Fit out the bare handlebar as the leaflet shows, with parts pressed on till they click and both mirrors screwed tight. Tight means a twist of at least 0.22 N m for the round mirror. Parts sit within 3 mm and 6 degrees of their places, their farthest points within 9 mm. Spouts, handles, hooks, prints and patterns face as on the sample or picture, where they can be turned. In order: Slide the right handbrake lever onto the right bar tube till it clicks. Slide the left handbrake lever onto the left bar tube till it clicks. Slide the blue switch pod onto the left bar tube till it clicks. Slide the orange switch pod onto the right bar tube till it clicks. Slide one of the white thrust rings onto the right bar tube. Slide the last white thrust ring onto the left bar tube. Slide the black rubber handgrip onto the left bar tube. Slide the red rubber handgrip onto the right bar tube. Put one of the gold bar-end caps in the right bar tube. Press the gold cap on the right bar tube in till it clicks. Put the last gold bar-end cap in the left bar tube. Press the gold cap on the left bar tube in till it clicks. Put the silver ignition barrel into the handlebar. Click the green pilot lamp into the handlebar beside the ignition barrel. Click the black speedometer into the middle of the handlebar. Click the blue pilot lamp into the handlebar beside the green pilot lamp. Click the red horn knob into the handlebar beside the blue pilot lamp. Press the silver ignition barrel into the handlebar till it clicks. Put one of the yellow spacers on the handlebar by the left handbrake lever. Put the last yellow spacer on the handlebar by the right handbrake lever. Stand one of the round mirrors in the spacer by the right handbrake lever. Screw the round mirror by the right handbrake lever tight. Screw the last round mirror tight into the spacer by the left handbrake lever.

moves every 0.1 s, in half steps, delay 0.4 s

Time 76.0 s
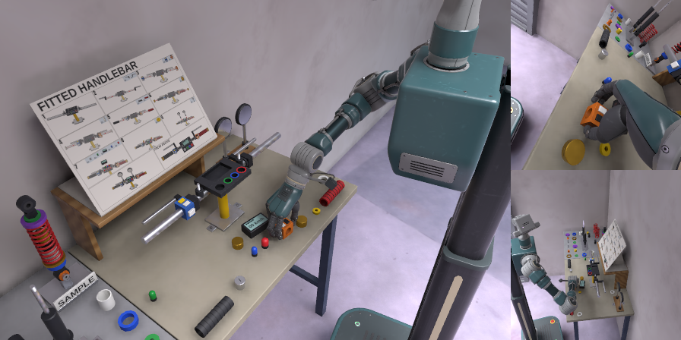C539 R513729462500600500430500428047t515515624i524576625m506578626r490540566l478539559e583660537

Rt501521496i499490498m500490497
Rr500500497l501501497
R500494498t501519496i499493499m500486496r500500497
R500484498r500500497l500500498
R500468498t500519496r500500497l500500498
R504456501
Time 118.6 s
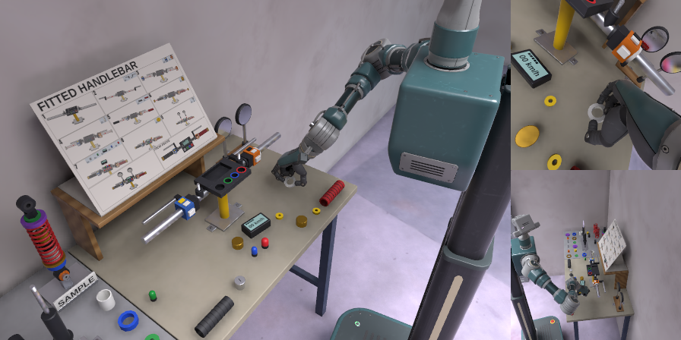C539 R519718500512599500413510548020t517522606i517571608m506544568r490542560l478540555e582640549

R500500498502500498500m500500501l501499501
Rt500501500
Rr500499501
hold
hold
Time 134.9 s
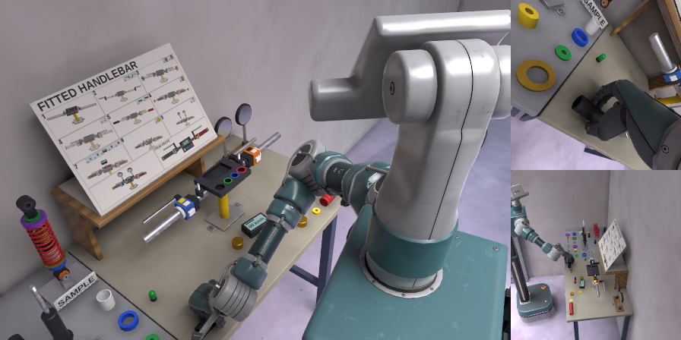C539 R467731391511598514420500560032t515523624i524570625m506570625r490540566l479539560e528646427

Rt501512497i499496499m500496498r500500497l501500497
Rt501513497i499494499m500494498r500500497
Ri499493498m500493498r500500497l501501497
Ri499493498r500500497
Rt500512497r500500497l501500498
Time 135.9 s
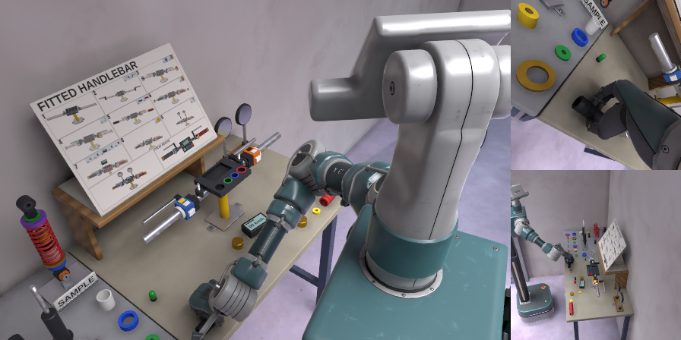C539 R467731391511598514420500560024t515527624i523566625m507566625r490540561l479539555e528646427

R484448499498500502500t501511498r499501499
R465440504495500503500e492468513
R439436513495500505500e482462511
R415438521493500507500r500501499l500501499e476462508
R397440528488500508500e473466503
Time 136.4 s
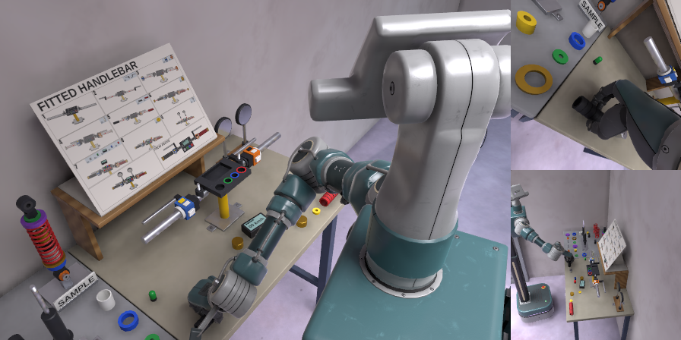C539 R465723391510599513420500560023t515527624i523566625m507566625r490541557l479540552e528643428

R389440530488500510500e468468498
R385440530488500510500e463472493
R385440530488500510500e459474490
R391444531488500510500e461478489
R400446533488500510500e462480487
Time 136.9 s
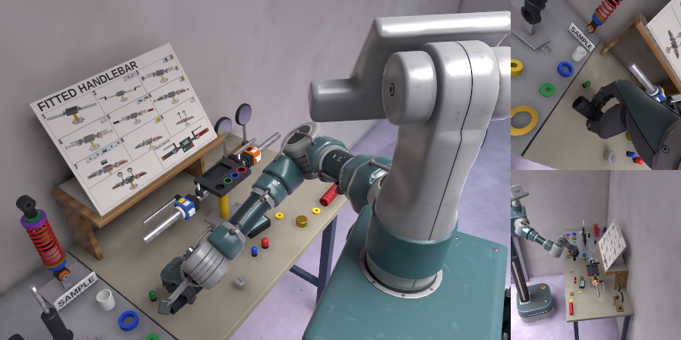C539 R446709396505600506420500561023t515528624i523566625m507566625r490542556l478541551e522634430

R421454530490500508500e470482488
R448466529493500507500
R473478524
R495490517
R503496507
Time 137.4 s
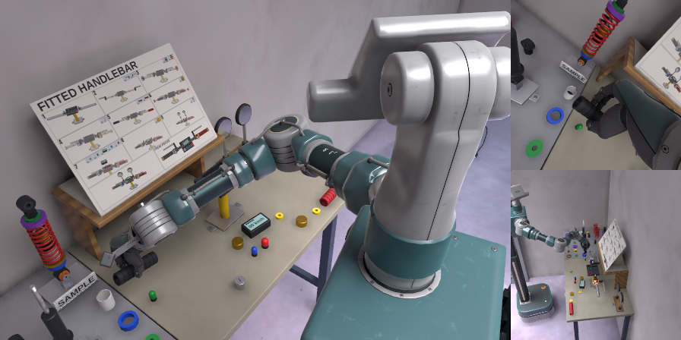C539 R418695404497600495420501561023t515528624i523566625m507566625r490542556l478542551e512628427

hold
R502500498
hold
hold
hold
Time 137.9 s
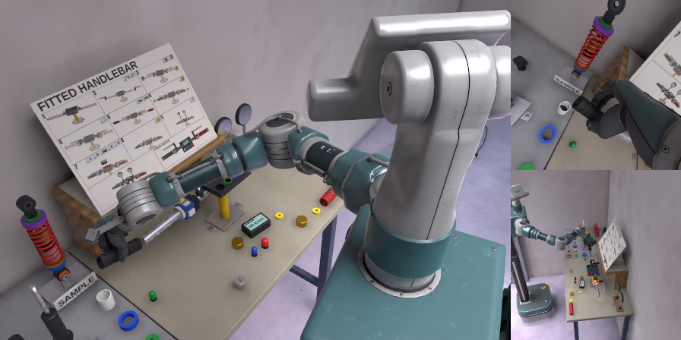C539 R413692409495600493420500560023t515528624i523566625m507566625r490542556l478542551e512627427

R502498498
R504500503
R503500505
R505500505
R506498503
R508498503
R506500503
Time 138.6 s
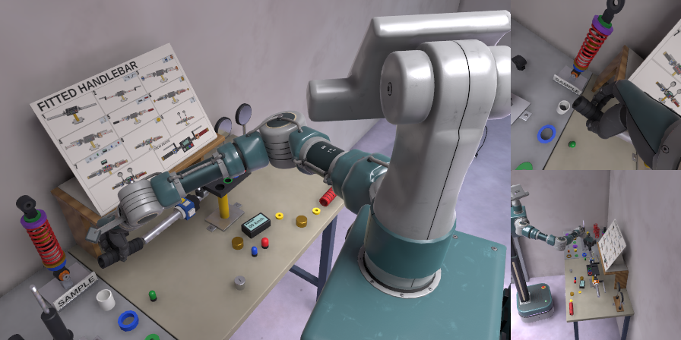C539 R413692410495600493420500561023t515528624i523566625m507566625r490542556l478542551e512627427

R504502501
R500504498502500498500
R500506498
R502506498502500498500
R502504498504500499500
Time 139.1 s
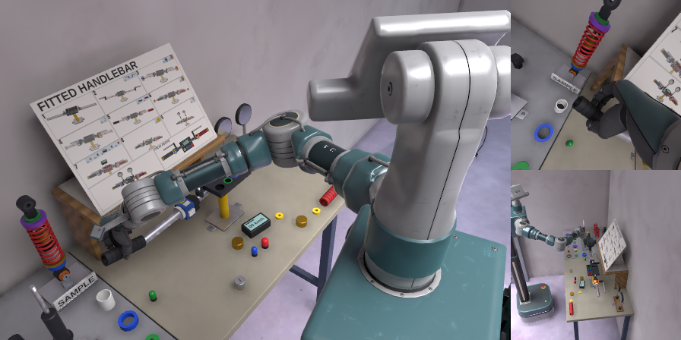C539 R414692412495600493420500560023t515528624i523566625m507566625r490542556l478542551e514627428

R502506498509500494500
R504510501517500487500
R504516501524500482500
R504518501530500479500
R502512500533500478500e447494466
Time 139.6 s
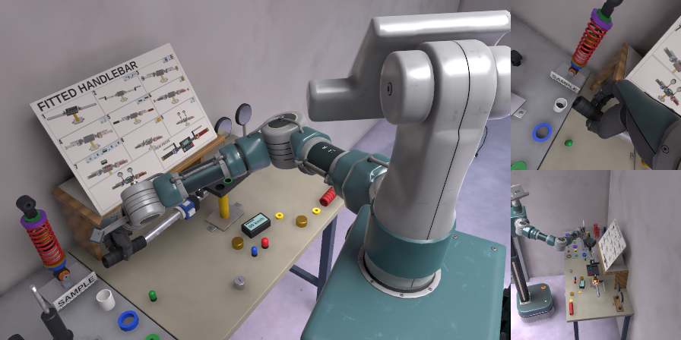C539 R414694412497600497420500560023t516528624i523566625m507566625r490542556l478542551e512627427

R502504500533502478500e448490464
R502500498533502478500
R502502498531502477500
R502502500531502477500
R502502500533500478500
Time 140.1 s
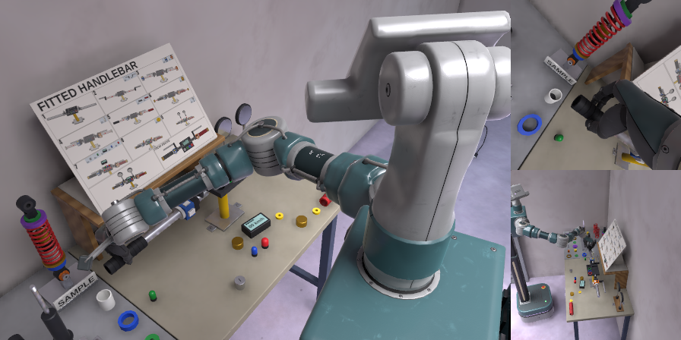C539 R414697412515597520420500560025t517527625i524567625m507567625r490542556l478542551e501626420

R502502500533500478500
R504502501530502479500
R504500501521502486500t497512496m499492497r500501500
hold
hold
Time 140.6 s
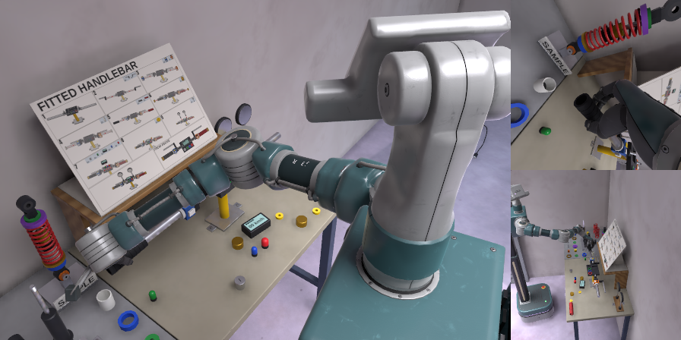C539 R414698412533584544420500560027t517526625i524568625m507568626r490542556l478542551e489627409

hold
R516494513498500502500t497516496i500492498m499490496l500500501e509490516
R524492523495498503500t499527491i499487496m499485494r500499501
R527494529498500502500t500535486i498483495m499481492
R528498536r499500500
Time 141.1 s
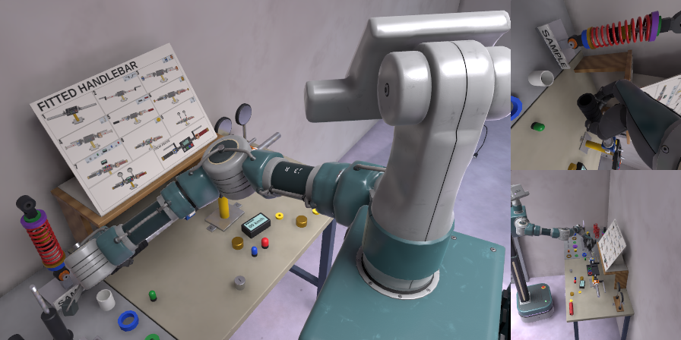C539 R414698412538578550420500560027t517526624i524567625m507568626r490543556l478542551e486627405

R531502540504506499500t501534486i496483494r500501499
R534502545
R533504543503506496500l501500499
hold
hold
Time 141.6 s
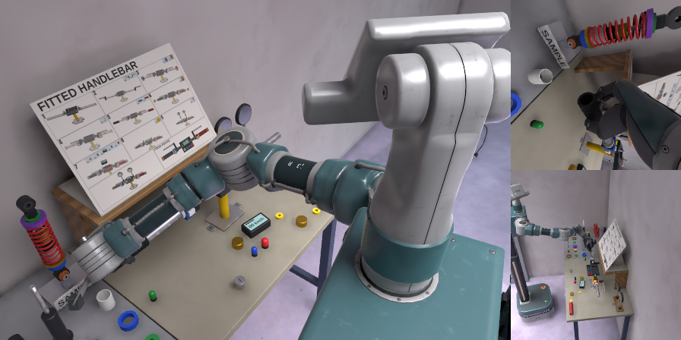C539 R416696413535580549419500558024t520527624i525566625m508568625r490543557l478542551e490625410

hold
R527510529507504495500t499541480i497478492m498478490
R531510532509502494500t500543479i497476492m498477490
R532510534507502493500t499543478
R534508539t499543478
R540508546
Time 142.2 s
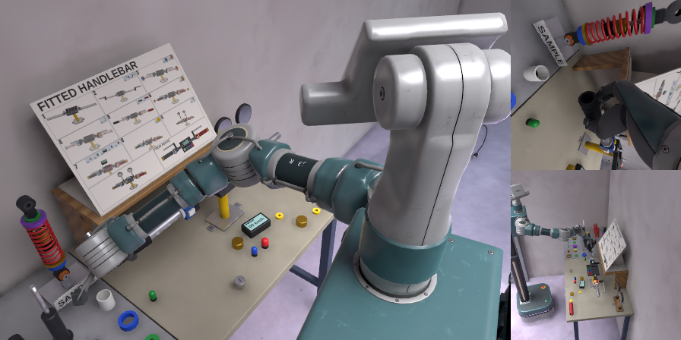C539 R417696415535580549419500558024t522528623i524567625m508567625r490543556l478541551e491625412

R547508555
R550508562
R551508564e524496525
R552506562
R552504560
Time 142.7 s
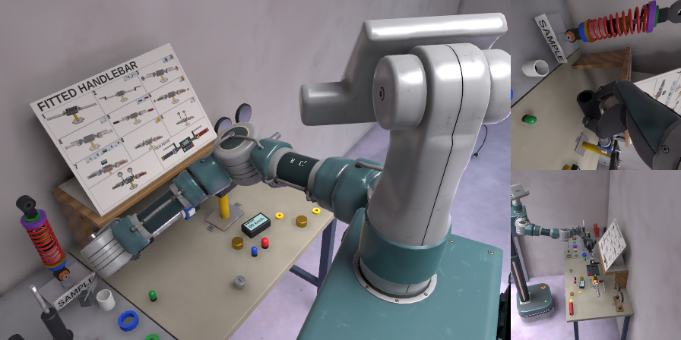C539 R420696417535578552417500556024t524529623i527567625m510568625r490543556l478541551e494624414

R552506560
R552506562
R552506562
R552506560
R552506560
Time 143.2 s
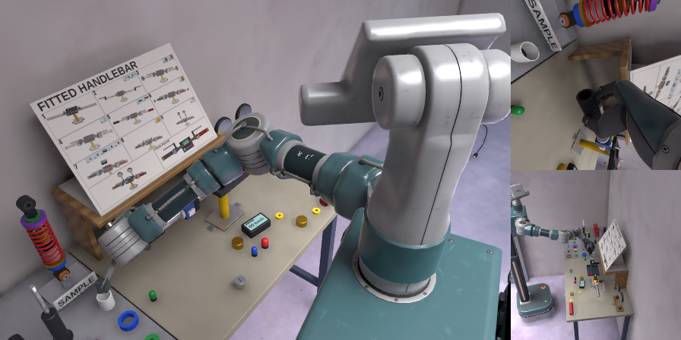C539 R426697425535578552417500556023t526530623i527568626m510568625r490543556l478541551e500623420

R552506560
R547506553503508494500
R542506546
R539506542e513496508
R539506542
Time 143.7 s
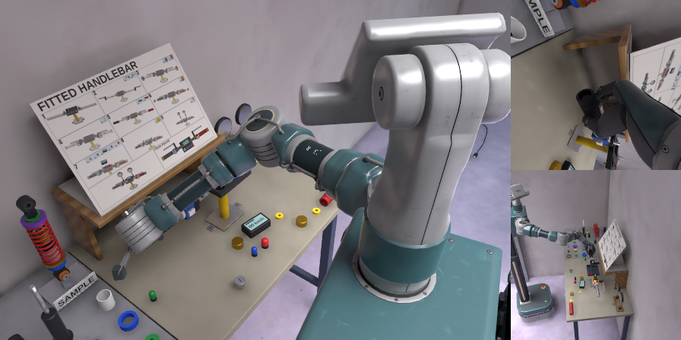C539 R432697433535578552417500556023t526530623i527568626m510568625r490543556l478541551e507622425

R538506539505510497500
R536506537
hold
hold
R524504525503506496500t497523492i496487496m497487496
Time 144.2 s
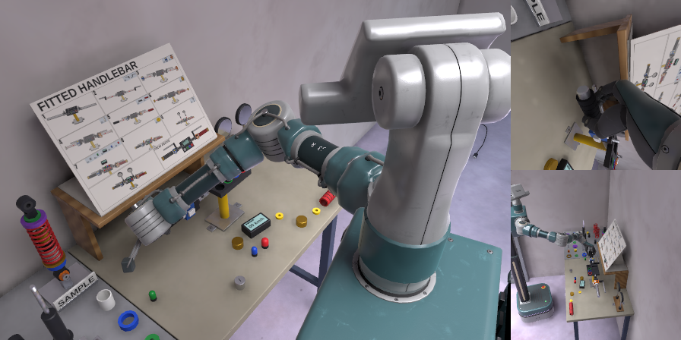C539 R434697436535578552417500555023t526530623i527568626m510568625r490543556l478541551e508621427

R516502515502504498500t500499500i500499500m500499500
R506500503502502500500i500501500m500501500
R499498496502502502500t498498500i500501500
R492490488500500502500t498498500i500501500m500500499
R496476491t499497500i500501500m500501500
R499454494t496491501i499506499m499507500r500498503l500499501
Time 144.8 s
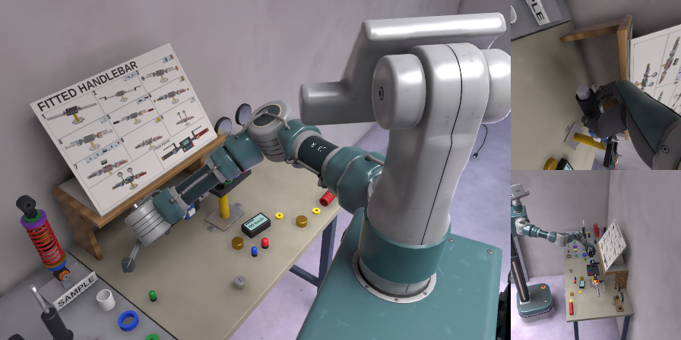C539 R436696438536577553418500557027t528528623i528571626m511571625r490543556l478541551e509621427

R501442496t492489501i497507499m497508500r500499503l500498505e508466510
R502448500t492492501i497504499m497504500r500498506l500499504
R502464500500498498500t494497500i498501500m497500500r500500504l501499506
R502482498t496499500i499499500r500500502
Rr500500502l501499504
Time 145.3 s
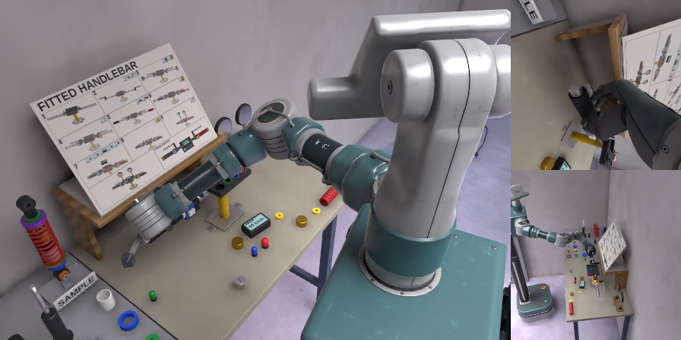C539 R435689437535578552418499557042t522520624i526577625m509577625r490542558l478540552e509618427

R501498496l500500502
Rr500500502
Rr500500502
hold
R507500493498500502500r500499501
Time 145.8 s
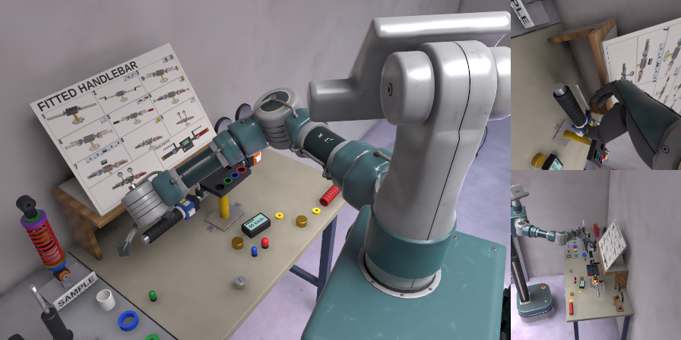C539 R435684437535577553417500556046t516516624i524578625m506577625r490541563l479539559e510615428

R517506485495498503500r500499501
R536516468490492508500
R558526450485488514500
R579536435480484519500e577514532
R593544424476482522500e588518530
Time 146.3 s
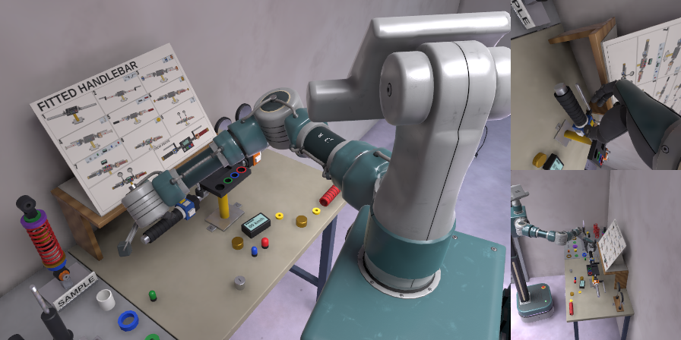C539 R436685436534579552417500555046t515516624i524578625m506577625r490540566l479539560e511615429

R596552418472480519500e595522528
R590560417469480515500e588530518
R579564423468480508500e575524512
R566564429467482502500
R549554444472486499500
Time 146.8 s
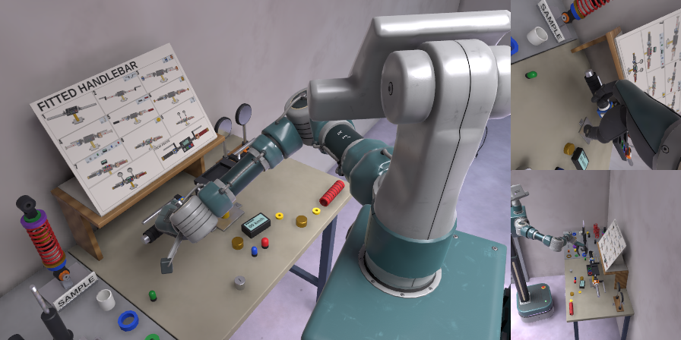C539 R455695419514591540410495543046t515516624i524578625m506577625r490540566l479539560e531619436

R532538461480490496500
R516522479488494498500
hold
hold
R500498498
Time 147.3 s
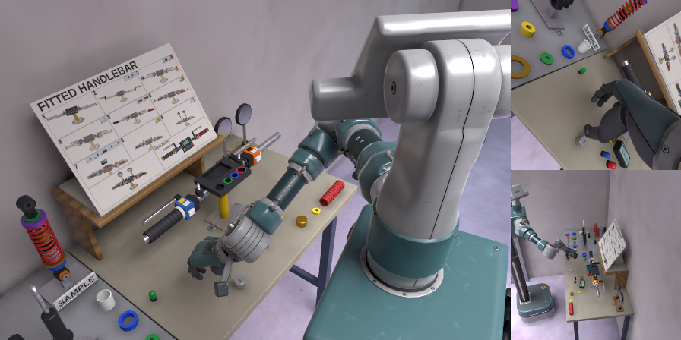C539 R469710403507598518405501531046t515516624i524578625m506577625r490540566l479539560e544625437

hold
B501498499
B502494496
B504488492
B506482488
B509476484
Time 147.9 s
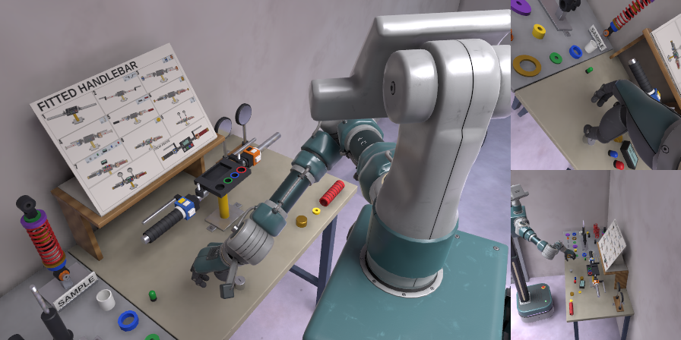C539 R470711401507599516405502530046t515516624i524578625m506577625r490540566l479539560e544625437

B511470480
B513464477
B514459474
B515456471
B516453469
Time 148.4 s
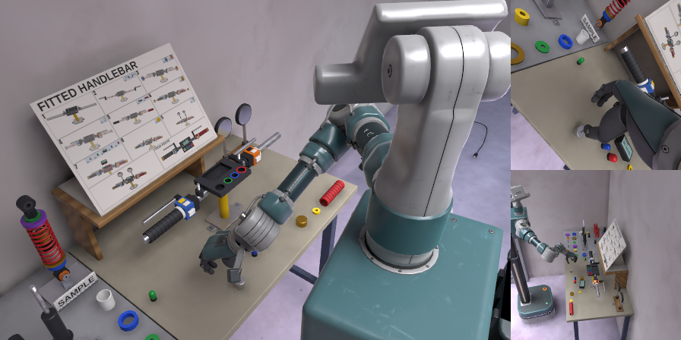C539 R476711415508599515406502534046t515516624i524578625m506577625r490540566l479539560e552625448

B517450467
R501498496 B518447465
B519445464
B519445464
B519445465
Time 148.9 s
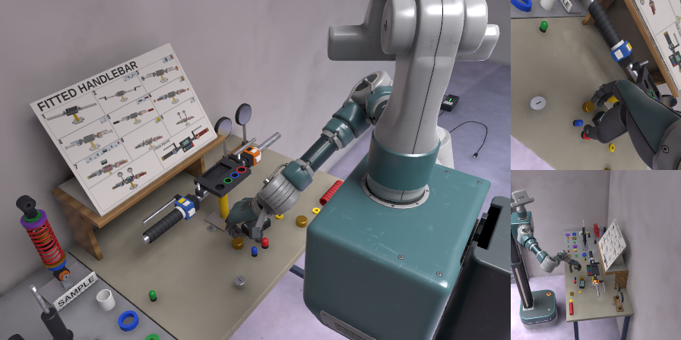C539 R491711446509599514410502544046t515516624i524578625m506577625r490540566l479539560e570625470

B518446465
B517448466
B517450467
B516453469
B515457472
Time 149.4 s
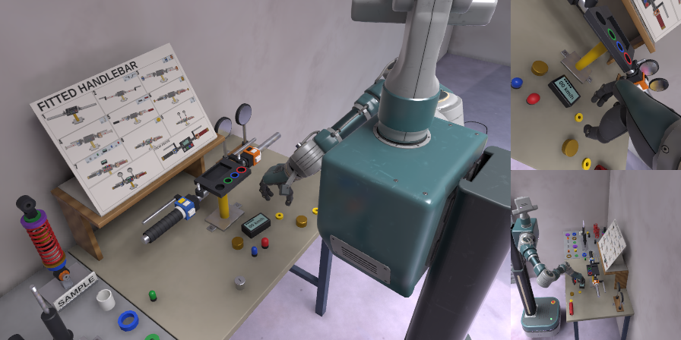C539 R514711481511599513417502555046t515516624i524578625m506577625r490540566l479539560e595625495

B513462475
B512467478
B510472481
B508478485
B506484489
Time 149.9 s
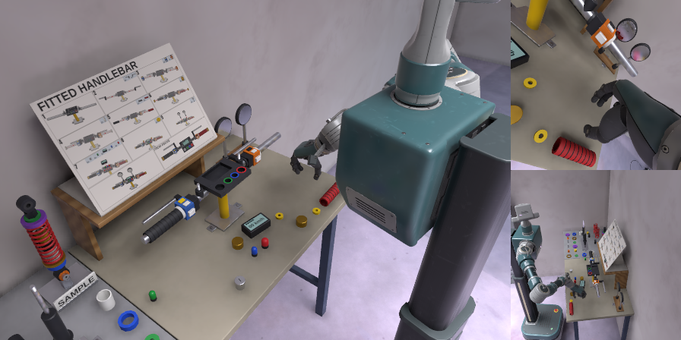C539 R536711508512599512423502564046t515516624i524578625m506577625r490540566l479539560e618625514

B504490493
hold
hold
hold
hold
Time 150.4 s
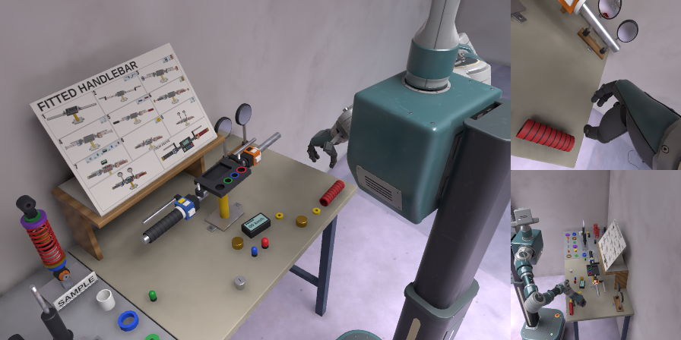C539 R548711520513599511426502567046t515516624i524578625m506577625r490540566l479539560e630625521

hold
R500500498
R504504491498498502500
R506508479497496504500
R515518462493494507500
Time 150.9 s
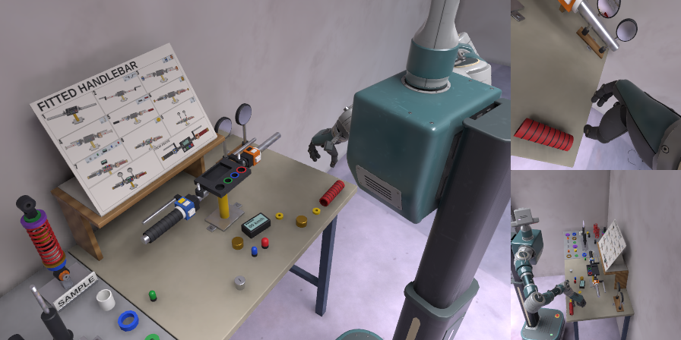C539 R547711520513599511426502567046t515516624i524578625m506577625r490540566l479539560e630625521

R522524449490492510500
R527530444488492512500
R525528444488490512500
R518522455490492510500
R511514472495496507500
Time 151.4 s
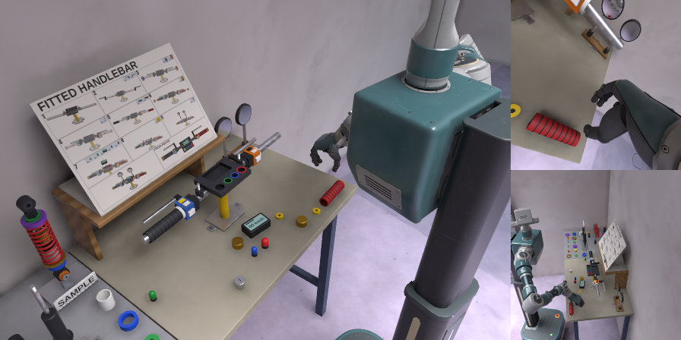C539 R551715512507600506423502564046t515516624i524578625m506577625r490540566l479539560e634627519

R504508487497498504500
R501502494
hold
hold
hold
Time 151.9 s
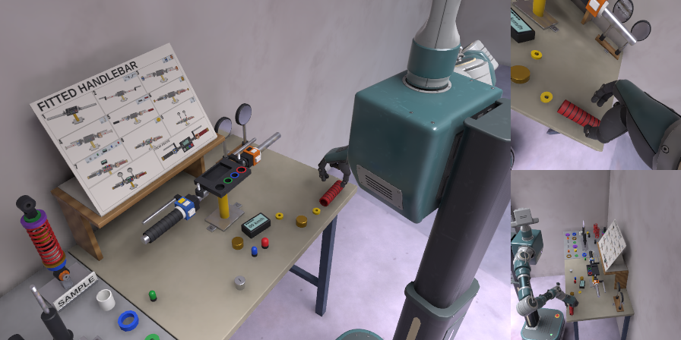C539 R554719504500600500420500560046t515516624i524578625m506577625r490540566l479539560e640629516

hold
R498500498
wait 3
R499508496
R499516496e491504502
R499528496e487510504
R498536498
R500538498
R501532496
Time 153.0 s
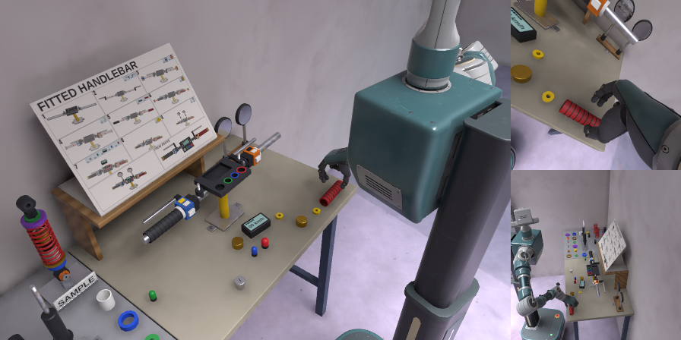C539 R554721504500600500420500560046t515516624i524578625m506577625r490540566l479539560e639630516

R501524496
R498516498
hold
hold
hold
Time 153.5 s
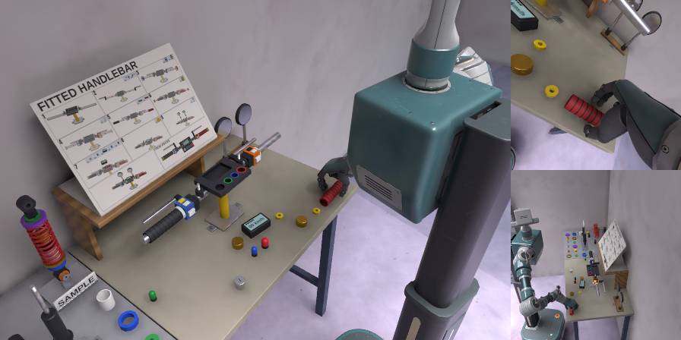C539 R554730503500600500420500560046t515516624i524578625m506577625r490540566l479539560e636634516

Rt500503500i499498500m500498500
Rt500505500i499495500m500495500
hold
Rt500504500i500496500m500496500
Rt499503500i500496500m500496500
Rt499503500i500496500m500496500
Rt500503500i500496500m500496500
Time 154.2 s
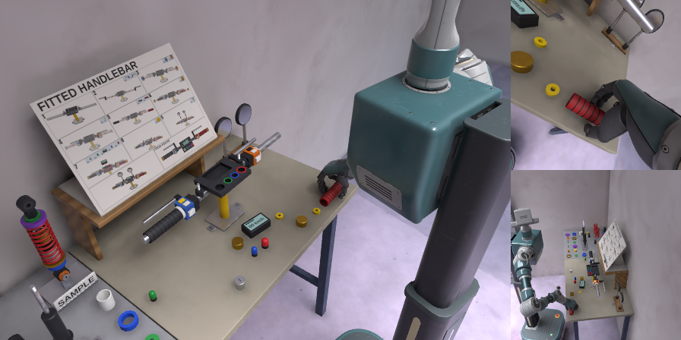C539 R554730504500600500420500560040t516519624i523574625m506574625r490540566l479539560e636635516

Rt500504500i500496500m500496500
Rt500499500i500496500m500501500
Rt500502500i500499500m500499500
Rt501508498i500498499m500497498r500500498l500500498
Rt501514497i500496499m500494498r500500497
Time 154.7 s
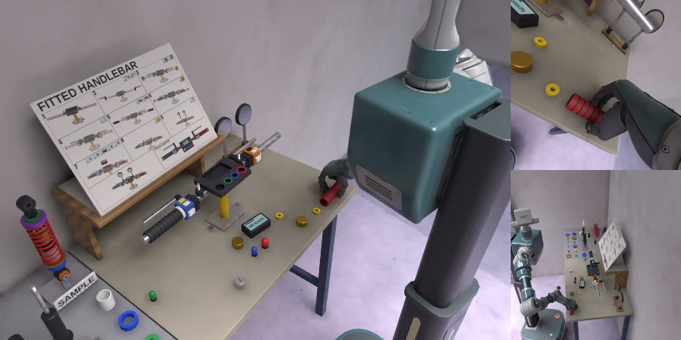C539 R554730504500600500420500560029t515524624i523568625m506568625r490540566l479539560e636635516

Rl501500497
Ri499494499m500494499r500500497
Ri499493498m499493498r500500497l501501497
Rr500500497
Rt501511497r500500497l500500498
Rr500500497l500500498
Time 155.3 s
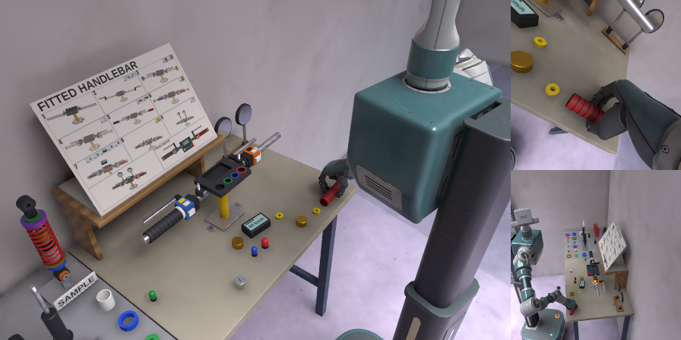C539 R554730504500600500420500560026t515527624i524567625m507567625r490540563l479539557e636635516

R500492498
R500482498
R498466500t500510498r499501499l500501499
R495452505
R485442524503500496500
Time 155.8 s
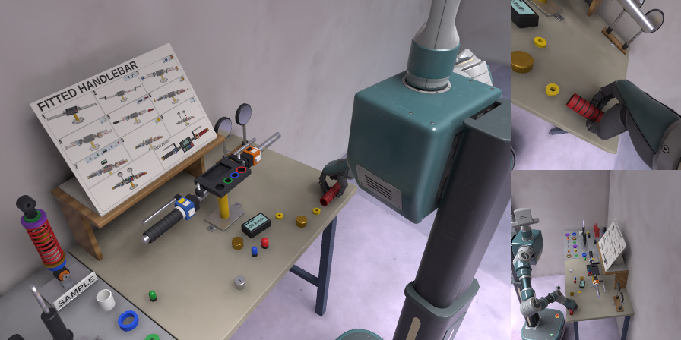C539 R554730504500600500420500560023t515527624i523566625m506566625r491540558l479540553e636635516

R472438544507500495500r500501499l500501499e493460515
R455438567509500494500e476458522
R446442586510500492500e463462524
R439442599512500490500m500495499r500501499e455464524
R437442602514500490500e453464524
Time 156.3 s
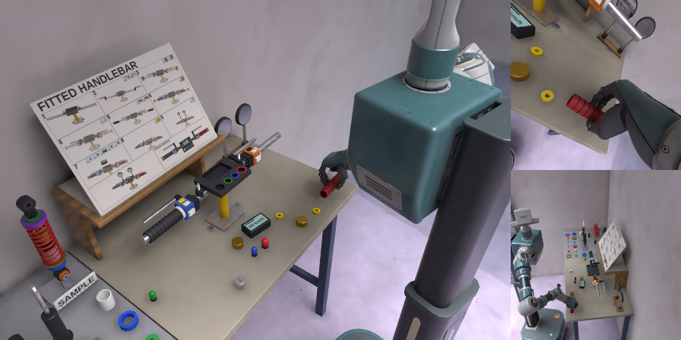C539 R552720507501600501420501560023t515527624i523566625m506566625r490541557l479541552e637628517

R435442602514500492500e445464522
R435444600514500492500e443466520
R438446592512500492500e438468517
R442450581512502492500
R449460556509502494500
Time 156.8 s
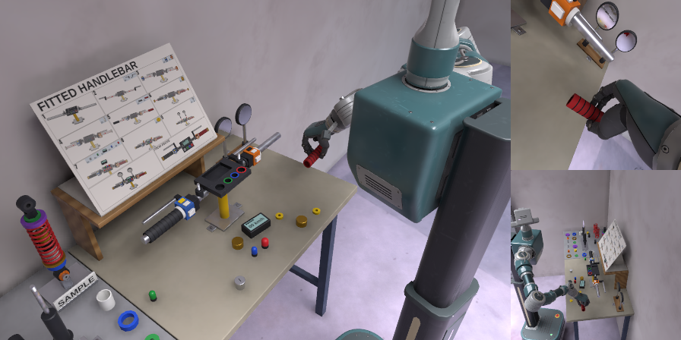C539 R538705531509599511420501560023t515527624i523566625m506566625r490542556l478542551e625619524

R460472529507500495500
R475486506
R487494496
R495498493
R499498496502500500500
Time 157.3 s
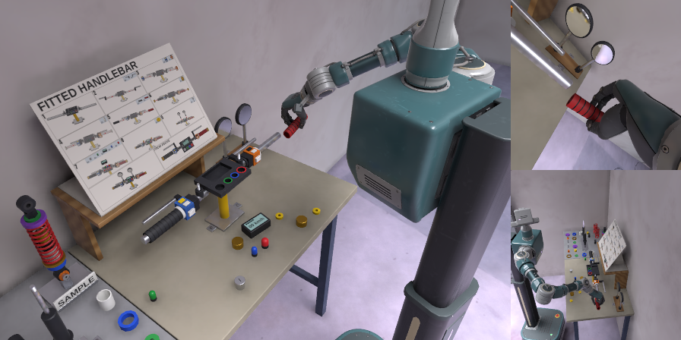C539 R523693552516597519421501561023t515527624i523566625m506566625r490542556l478542551e611613527

R499498496
hold
hold
hold
R497500493
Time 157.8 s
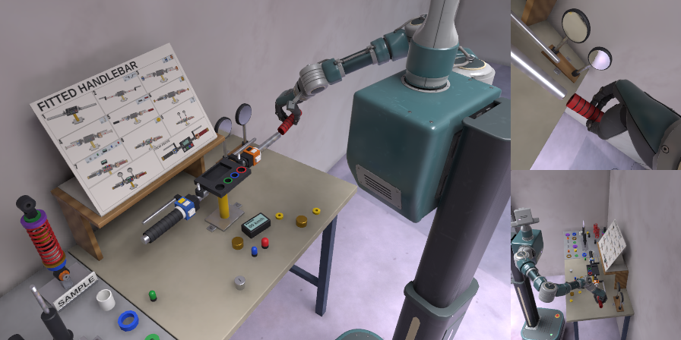C539 R521692553516597520420500560023t515527624i523566625m506566625r490542556l478542551e609613527

R496500491502500498500
R494498491505500497500
R494498491
R494498489
R494500489
R496500491
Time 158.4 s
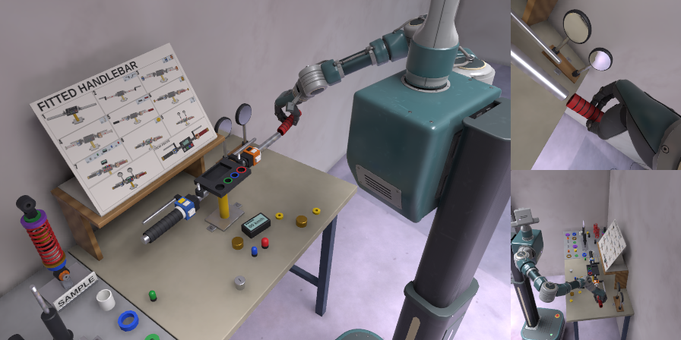C539 R520692552517596522420500560023t515527624i523566625m506566625r490542556l478542551e608613527

R497502493
R499502496
R499504496
R499504496
R499504496497498504500
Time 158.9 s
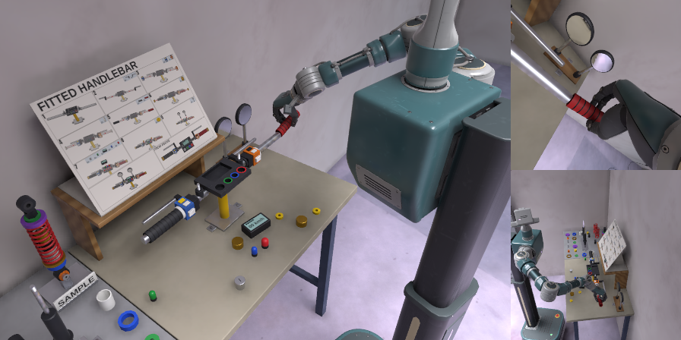C539 R519693550517596522420500560023t515527624i523566625m506566625r490542556l478542551e607613527

R499506496490500508500
R499508496484500511500
R497510493479500514500e516500499
R497510493479500516500
R498508491481500515500
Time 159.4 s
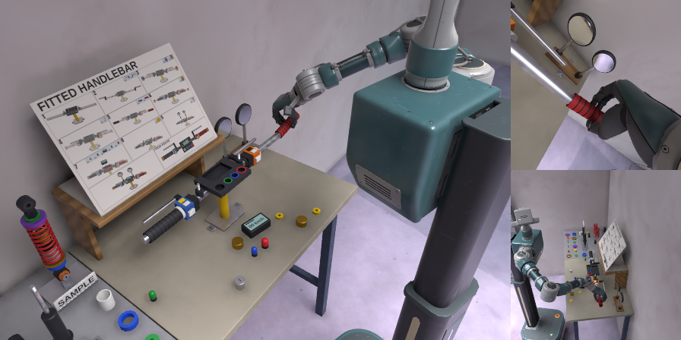C539 R519694550515597520420500560024t515526624i523566625m506566625r490542556l478542551e608615527

R496504491486500512500
R497502493
R497500495498500502500
hold
hold
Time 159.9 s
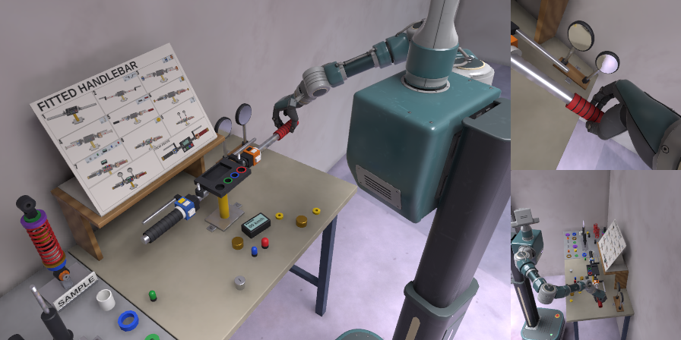C539 R517697548503600503420500560027t515525624i524567625m506567626r490542556l478542551e612615527

R479498468502500498500
R460498442
R447498425502500498500t502514497i499494499m500493497r500501500
R450498430e447508500
R452498430
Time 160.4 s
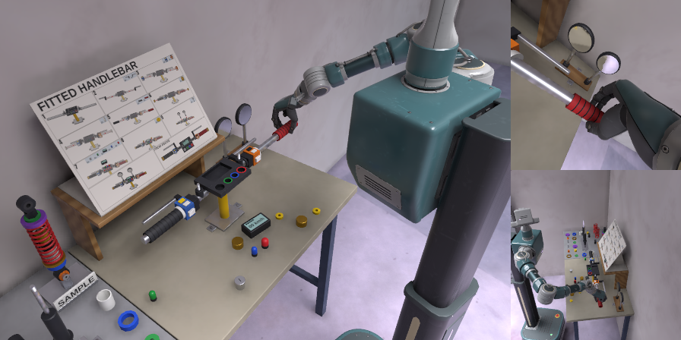C539 R516697546502600502420500560027t515525624i524567625m506567626r490542556l478542551e611616527

R455498437
R468500451
R481498472
R491498484
R491498484
